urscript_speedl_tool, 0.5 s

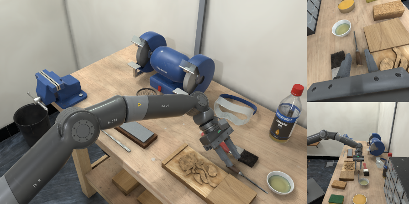R 265 789 618, 56 62 -55, -70 0 -71, 37. Camera 847, 0 66 76, 100 0 0

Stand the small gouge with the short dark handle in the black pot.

speedl(in_tool([-0.010, -0.003, 0.011, 0.00, 0.00, 0.00]), a=5)
rq_move(169)
